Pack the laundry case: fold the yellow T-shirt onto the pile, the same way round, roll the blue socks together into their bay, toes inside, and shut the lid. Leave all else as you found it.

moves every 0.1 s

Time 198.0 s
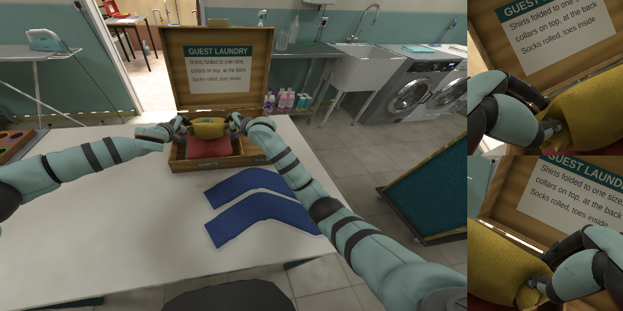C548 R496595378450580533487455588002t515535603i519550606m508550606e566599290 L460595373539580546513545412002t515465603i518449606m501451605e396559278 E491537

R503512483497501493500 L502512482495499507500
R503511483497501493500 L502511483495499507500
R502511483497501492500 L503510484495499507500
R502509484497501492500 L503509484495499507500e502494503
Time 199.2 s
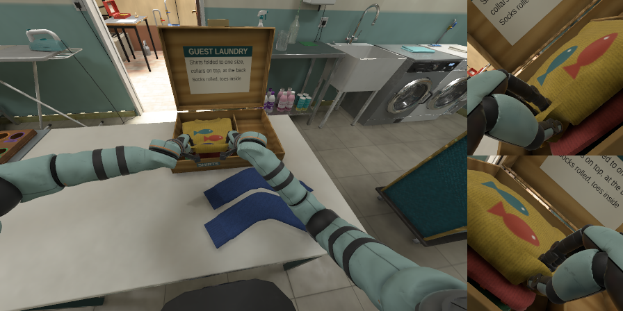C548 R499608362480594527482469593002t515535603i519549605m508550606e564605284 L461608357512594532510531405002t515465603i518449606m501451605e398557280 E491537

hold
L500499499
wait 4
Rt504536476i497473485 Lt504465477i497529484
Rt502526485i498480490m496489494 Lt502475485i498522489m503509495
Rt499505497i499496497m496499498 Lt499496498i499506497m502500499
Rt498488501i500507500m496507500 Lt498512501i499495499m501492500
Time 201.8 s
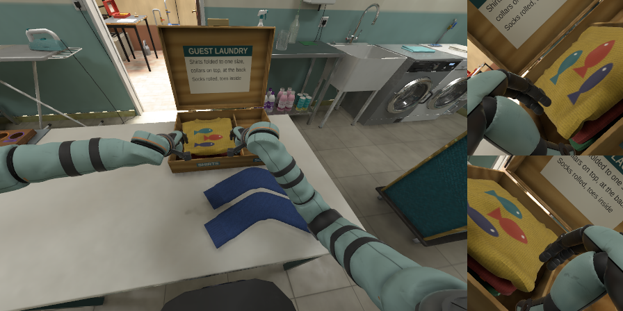C548 R504598355482596522477474594049t512509604i518571605m503570605e565604285 L458599349510596527505526404049t513491604i518430605m503430605e392548276 E491537

R508481489496497497500 L497480487495504502500
R509479488496497497500 L495479486495503501500
R509478488496496496500 L495478485495503501500
R509478488497497497500 L495478486496504502500
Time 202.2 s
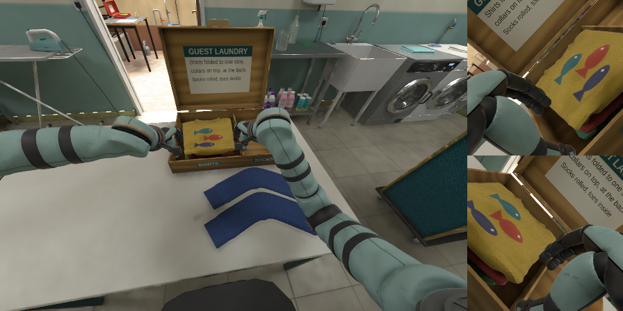C548 R508590350486598516471481594049t512509604i518571605m503570605e564602288 L456590343509598519499519402050t513492604i518430605m503430605e388539273 E491537

R509479489497497497500 L496480487496503502500
R507482490497498498500 L497483489496502501500
R505486493498499498500 L497486492498502501500
R503492496499499499500 L499492495499501501500
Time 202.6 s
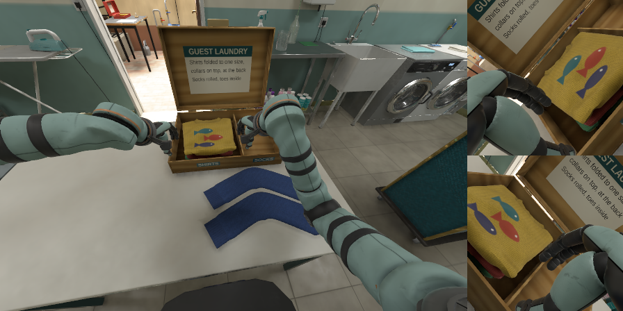C547 R511582346489599512467485593049t512509604i518571605m503570605e563599291 L454583338508599514495515401050t513492604i518430605m503430605e386534270 E491537

hold
hold
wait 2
L500498498
R500499500
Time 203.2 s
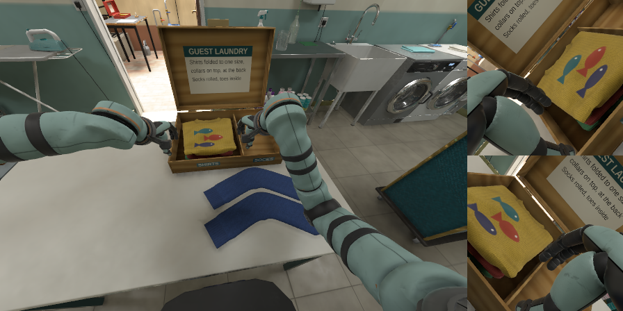C548 R511582346489599511467485593049t512509604i518571605m503570605e563598291 L454583338507599514495514401050t513492604i518430605m503430605e386533269 E491537

hold
hold
hold
B496498500
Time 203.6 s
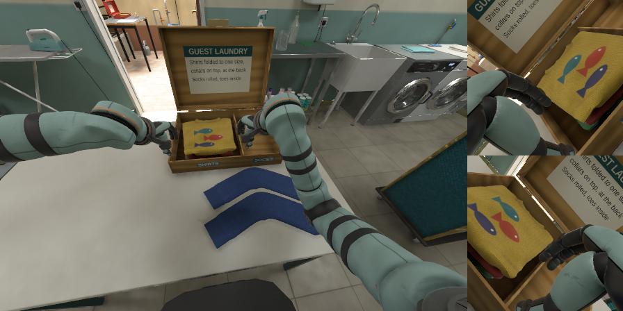C548 R511582346489599511467485593049t512509604i518571605m503570605e563598291 L454583338508599514495514401050t513492604i518430605m503430605e386533269 E491537

B485495500
R502497497500500500500 B471490500
B459486500
L505494493 B453484500
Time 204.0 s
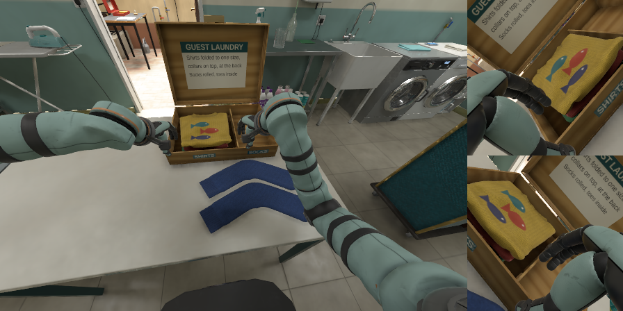C548 R511582345489599511467486593049t512509604i518571605m503570605e562598292 L454582337508599514495514401050t513492604i518430605m503430605e385533270 E491537

B454484500
B462486500
B474491500
B488496500
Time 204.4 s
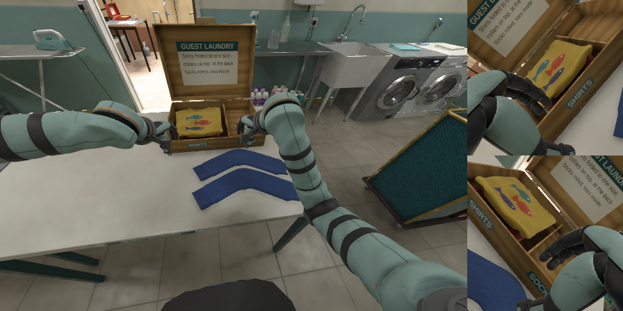C547 R510582347488599512467485593049t512509604i518571605m503570605e561598294 L454582339507599514495515401050t513492604i518430605m503430605e385534272 E491537

hold
hold
hold
hold
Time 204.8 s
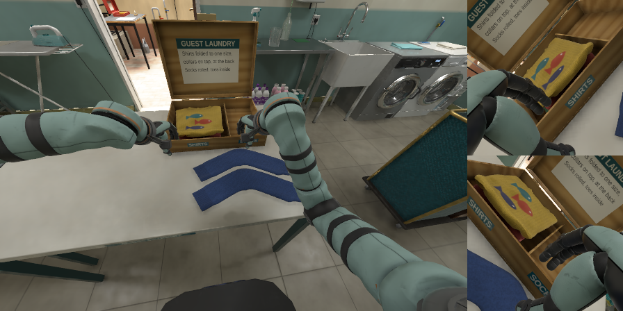C548 R511583346489599511467486593049t512509604i518571605m503570605e563598290 L454583338508599513495514401050t513492604i518430605m503430605e387533269 E491537

hold
hold
hold
hold
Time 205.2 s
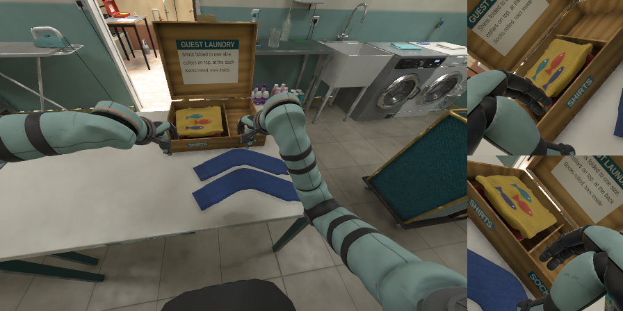C548 R511582346489599511467486593049t512509604i518571605m503570605e562598291 L454583338508599514495514401050t513492604i518430605m503430605e386533269 E491537

hold
R509504499500502500500t500503500i500497500m500497500 L506504500500498500500t500496500i500504500m500503500
R519511501499505499500t500506500i500496500m500498500 L512511502499496501500t500493500m500502500
R527517503498507499500t501520497i500487499m500494499 L518517505498494501500t501481498i499512499m500506499
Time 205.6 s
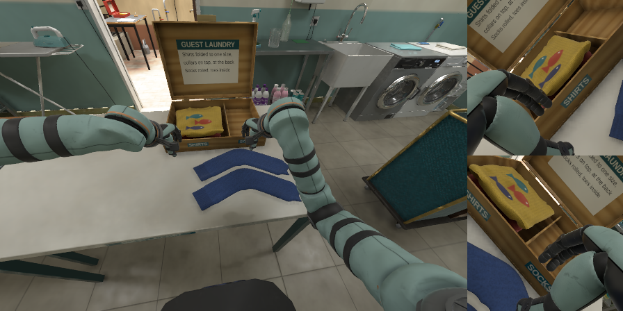C547 R516586347490599511471487595043t513512604i518568605m503568605e565600290 L457586339506599513499513401043t513487604i518433605m503431605e389535273 E491537

R533521505498509499500t500503500i500498500m500499500 L523521507497493501500t500496500i500503500m500502500
R535524505497510498500t500497500m500499500 L524524508497492501500t500503500i500499500
R535524504497510498500 L523525507498491501500
R533524504497511498500 L522524506498490501500
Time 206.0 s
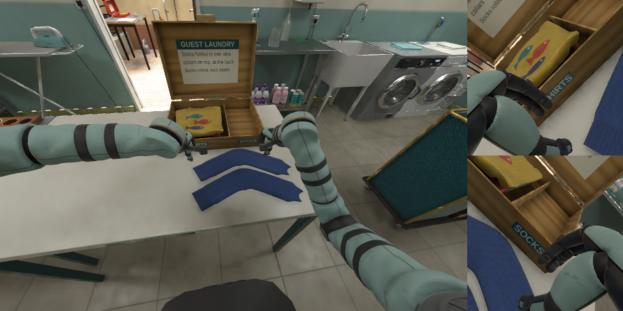C548 R530596349493599508484491598039t513514604i518566605m503567605e573604282 L466596342504600509510509401039t513485604i518435605m503433605e400541282 E491537

R530523503497511498500 L520522505497490501500
R526522503498511498500 L517521505497491501500
R522520503498511498500 L514521504497491501500
R516519502497511498500 L511520503497490501500
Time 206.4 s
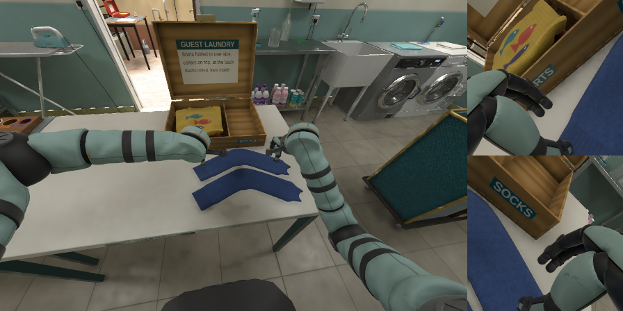C548 R543608351497600504503496600041t513513604i518566605m503567605e578607277 L474608345501600503527503404041t513487604i518434605m503433605e412546289 E491537

R512518501497511498500 L509518502498491501500
R507517500498510498500 L505516501498492501500
R503516499498508498500 L502515500498493500500
R501515499499505499500 L500514499
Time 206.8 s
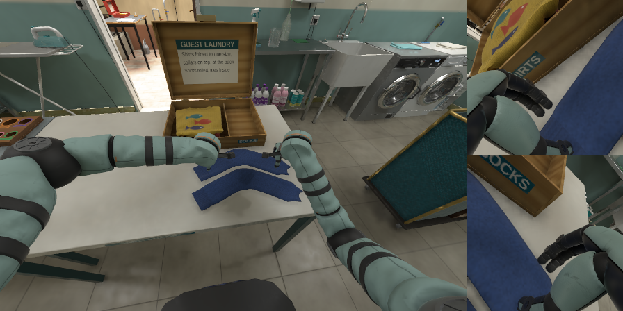C548 R546615351500600500516500599041t513513604i518566605m503567605e577609274 L476615346500600500537500407041t513487604i518434605m503433605e420551292 E491537

R500513499 L500513499500499500500e505507501
R500511499 L499511499
R500510499 L500509499
R499507499 L500506499
